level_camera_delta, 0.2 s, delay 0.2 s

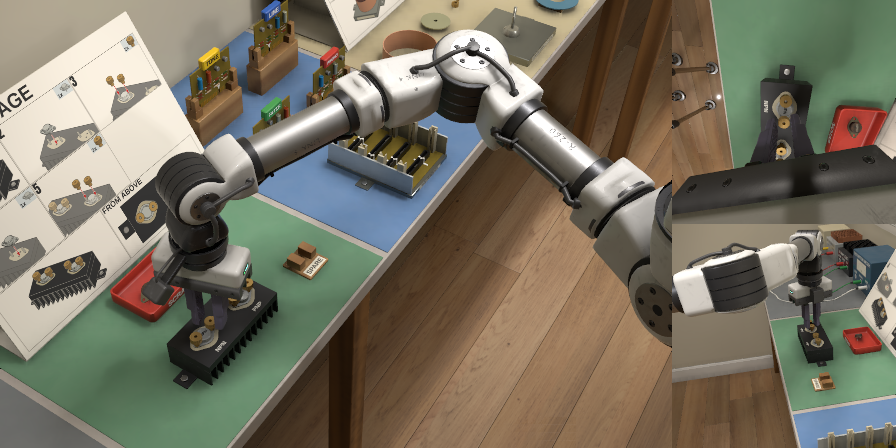R -156 915 744, 0 100 0, -97 0 26, 20. Base. Camera 984, 1 71 71, 100 -1 0

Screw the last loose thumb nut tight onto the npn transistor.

R500496500500388500500
